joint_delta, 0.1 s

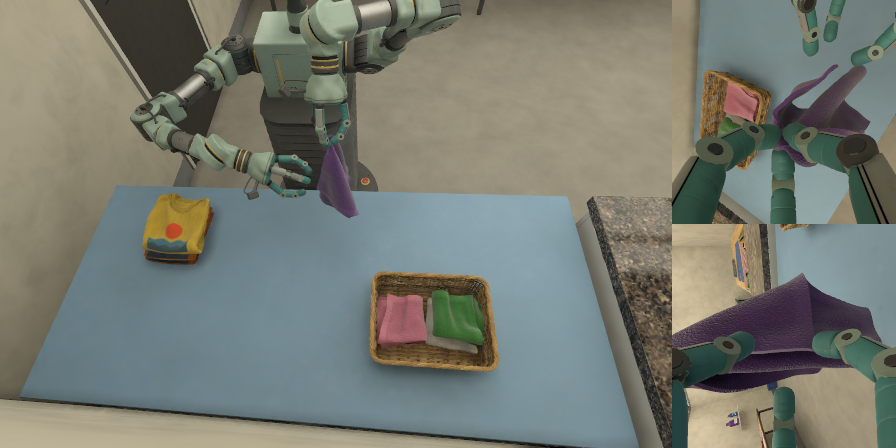R joints 92 35 -84 101 -64 37 -15, 520 62 1065, 9 94 -34, -53 -25 -81, 50, tips 0 -33 146, 28 16 147, -29 17 147. L joints 144 30 -108 99 -99 99 -100, 499 135 1200, 47 0 -88, -62 -72 -33, 4, tips 0 8 146, 7 -6 147, -11 -7 145. Torso joints 280. Base. Camera 1082 250 1835, -49 -10 -87, -9 99 -7

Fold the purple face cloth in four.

R498489499494497498496501t500500500i500500500m500500500 L500500500500500500499535t500469477i465523464m533520469 B500500500
